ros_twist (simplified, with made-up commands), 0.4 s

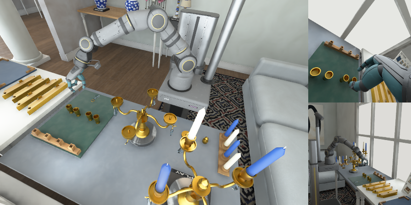R 389 -447 188, 0 0 -100, 87 -49 0, 22, tips 13 15 104, 13 63 105, 5 36 62. Base. Camera 791 60 656, -69 -20 -70, -34 94 7

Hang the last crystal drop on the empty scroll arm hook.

twist: {linear: {x: -0.106, y: -0.042, z: -0.087}, angular: {x: 0.01, y: 0.01, z: -0.65}}
gripper: {position: 0.025}
thumb: {thumb_x: 0.000, thumb_y: 0.000, thumb_z: 0.000}
index: {index_x: 0.000, index_y: 0.000, index_z: 0.000}
middle: {middle_x: 0.000, middle_y: 0.000, middle_z: 0.000}
cmd_vel: {linear: {x: 0.000, y: 0.000}, angular: {z: 0.000}}
